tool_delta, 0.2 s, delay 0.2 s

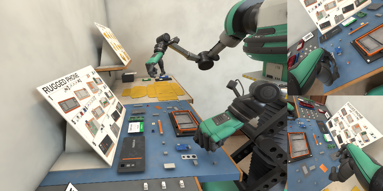R 62 181 800, 11 99 -11, -74 1 -67, 22, tips 16 21 106, 17 73 107, 6 44 75, -10 40 66, -21 39 59. L 177 325 402, 0 99 15, 100 0 1, 0, tips 17 -36 107, 19 -55 108, 6 -44 67, -10 -40 60, -21 -39 55. Base. Camera 349, -3 32 95, 100 8 0

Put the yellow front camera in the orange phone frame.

R500500500500500500501t500499500i500500500m500500500r501500500l500500499 L501500494500500500500t500497499i500503499m500500499r500499500l500499499 B500500500
